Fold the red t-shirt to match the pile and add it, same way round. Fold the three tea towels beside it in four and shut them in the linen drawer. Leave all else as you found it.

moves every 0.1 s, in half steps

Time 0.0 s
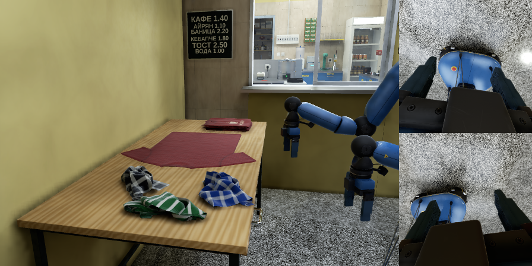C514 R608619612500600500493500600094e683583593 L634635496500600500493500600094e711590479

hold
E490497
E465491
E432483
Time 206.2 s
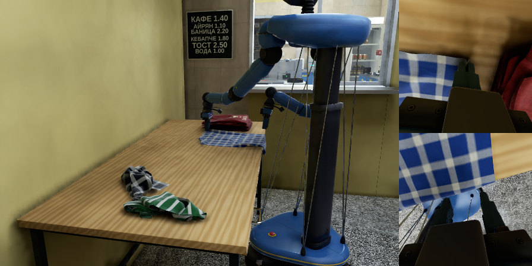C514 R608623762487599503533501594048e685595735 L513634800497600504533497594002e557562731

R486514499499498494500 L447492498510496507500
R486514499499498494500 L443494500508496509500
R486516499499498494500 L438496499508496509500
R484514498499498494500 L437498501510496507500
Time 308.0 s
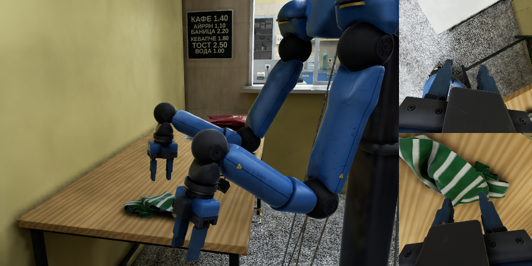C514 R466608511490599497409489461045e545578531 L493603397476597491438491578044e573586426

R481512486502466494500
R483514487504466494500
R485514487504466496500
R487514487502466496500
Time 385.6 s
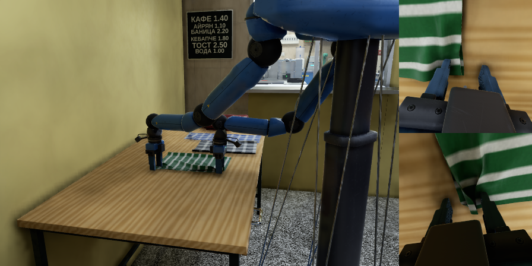C514 R525637605500600500524500597050e603576590 L447637619499600501458501409050e508562568

R491498469 L496498472498492499500
R491498469 L498500473498492499500
R491500469 L497500475500492500500
R491500472 L497500475500494500500
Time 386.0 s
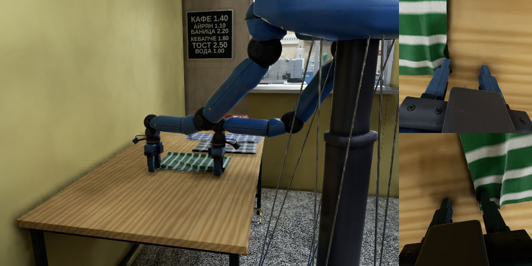C514 R522637598500600500524500597050e602575588 L446637613500600501464500407050e509565564

R495500478 L497498482498496499500
R497500486 L497498489498496499500
L499500495500498500500
hold
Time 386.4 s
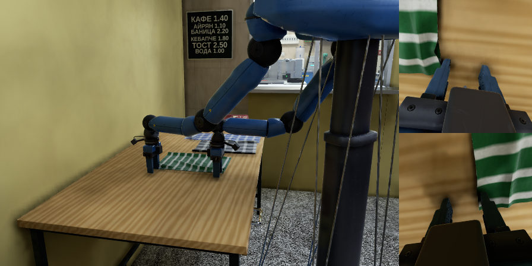C514 R521637594500600500524500597050e601575586 L445636610500600500467500406050e509566562

hold
hold
R501494498 L500494500500500500490
R501488498 L500488500
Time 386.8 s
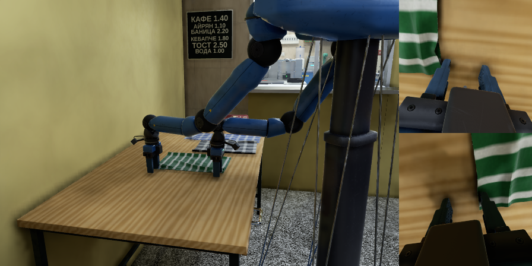C514 R521636594500600500524500597050e601575586 L445636610500600500466500406050e509566562

R500480500 L500480500
R502474501 L503474499
R500472500 L503472499
R503474499500498500500 L500472500500498500500
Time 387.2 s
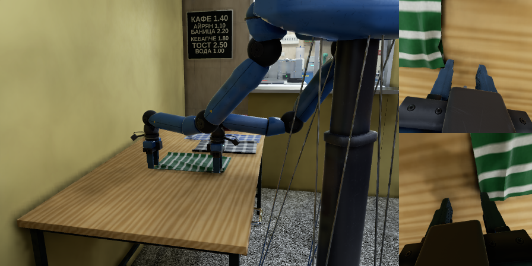C514 R521631594499600500523500597050e601575586 L446630610500600500467500406040e510567562

R502474501503494499500 L500476500503494499500
R503478502504490500500 L503478499506488501500
R506480506504486500500 L507482500509484501500
R511480509506486501500 L509482501509484501500
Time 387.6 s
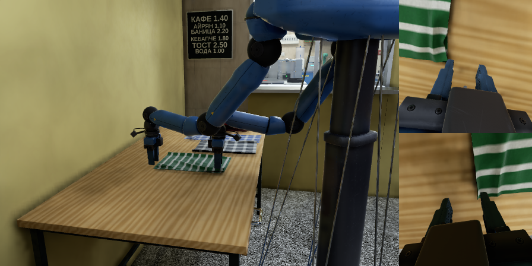C514 R523626595499600503515497599050e602575586 L447626610499600505476505403040e511569560

R516480512506486501500 L512482500507484500500
R518480516506486501500 L514482499507484500500
R523480521506486501500 L517482499508484502500
R524480522504486500500 L522484499509484501500
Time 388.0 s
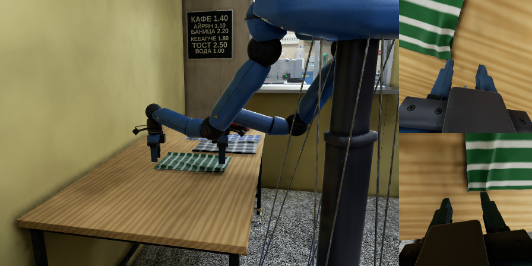C514 R527621599497600508504493600050e606578586 L450622610497599511488511401040e515573557

R529482525505486499500 L525484501509484501500
R532482529507486500500 L526484499507484500500
R535482531506486501500 L531484500507486500500
R540482534506486501500 L532484501509486501500
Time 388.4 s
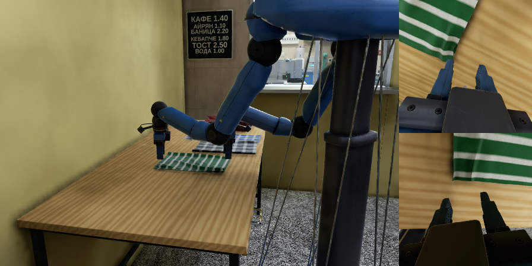C514 R534617606496599512493488599050e612581587 L456618610496598517499517401040e521577554

R543484537506486501500 L535486500509484501500
R545484538506486501500 L537486501507484500500
R549484543506488501500 L539488500507484500500
R552486545507486500500 L542488500509484501500
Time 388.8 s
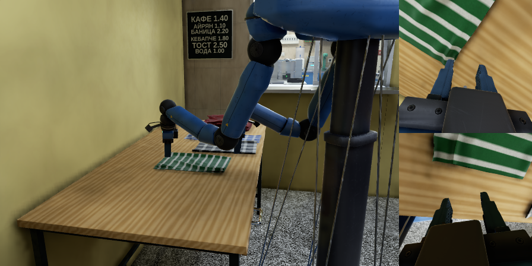C514 R545614615493599516483483597050e621584588 L464616610493597522512523403040e528581550

R555486547505486499500 L545488499509484501500
R559486549504486500500 L547488500507486500500
R560488552506486501500 L551490500506486501500
R562490556506486501500 L551492500508484502500
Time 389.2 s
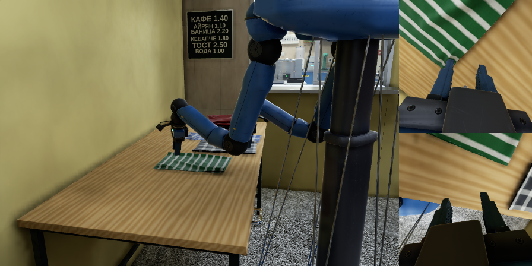C514 R558611626490598519473479594050e630587589 L475613610488596527522529407040e537585545

R567490559506488501500 L554492500509484501500
R571490561507488500500 L557492499507484500500
R572492562507486500500 L560494501507486500500
R575492566507486500500 L560494501509486501500
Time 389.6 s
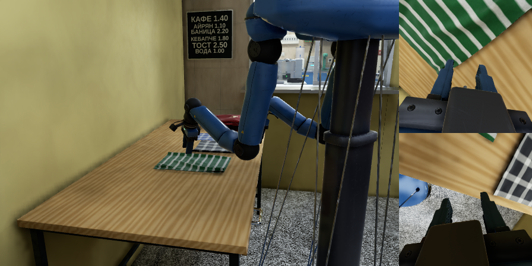C514 R574609640487597522463475590050e640589588 L488612610484594531533535412040e546588539

R578494568506486501500 L563494500509484501500
R580496569506486501500 L566496500507484500500
R580496569507488500500 L566498500507486500500
R575496566507488500500 L563498500507486500500
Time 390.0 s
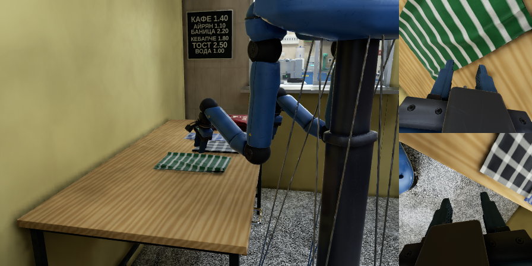C514 R591608655484596525454471584050e646589587 L502611610480592535543540419040e555589530

R558498551504490500500 L547500500507490500500
R536500533503494499500 L529500499504494500500
R516500516 L513500498
hold
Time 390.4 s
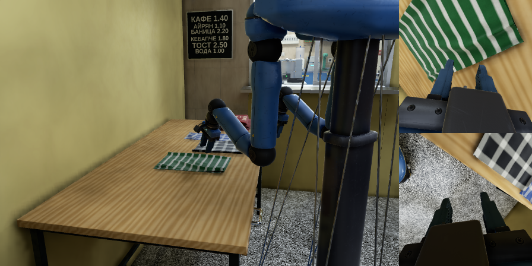C514 R598608661483595525451469582050e647589587 L508611609478591536546542422040e558590525

hold
hold
E499500
E486499
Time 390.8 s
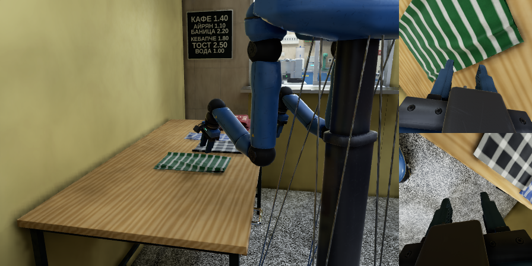C514 R598608661483595526451469582050e647589587 L508611609478591536546542422040e558590526

E462496
R500500500 E432492
E401488
E375485
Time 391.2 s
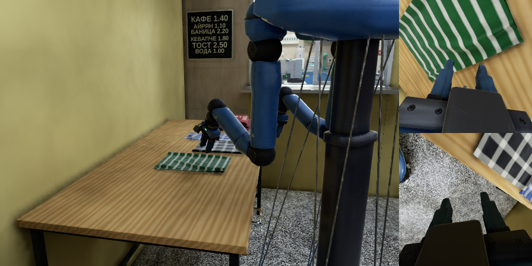C514 R598608661483595526451469582050e647589587 L508611610478591536546542422040e558590526

E356483
E346482
E344482
E352483
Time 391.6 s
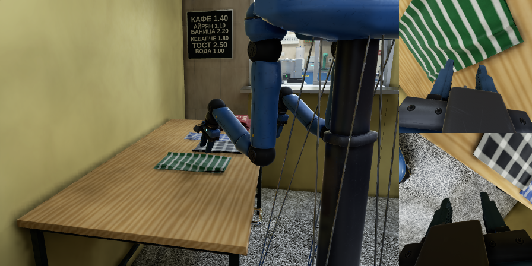C514 R598608661483595526451469582050e647589587 L508611610478591536546542422040e558590526

E368485
E393487
E423491
E456495
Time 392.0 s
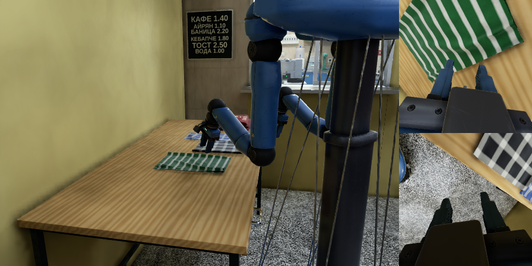C514 R598608661483595526451469582050e647589587 L508611610478591536546542422040e558590526

hold
hold
hold
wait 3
E502500
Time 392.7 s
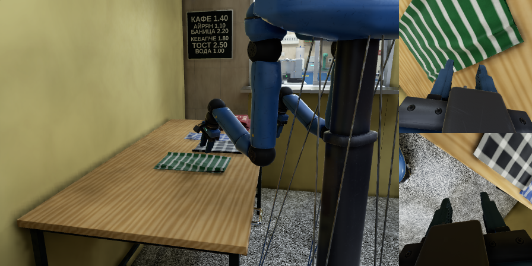C514 R598608661483595526451469582050e647589587 L508611610478591536546542422040e558590526

E516502
E541505
E572508
E602512
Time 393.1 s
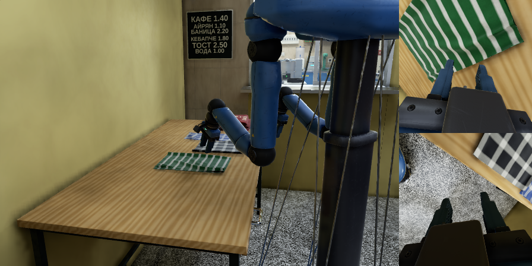C514 R598608661483595526451469582050e647589587 L508611610478591536546542422040e558590526

E627515
E645517
E655518
E655518
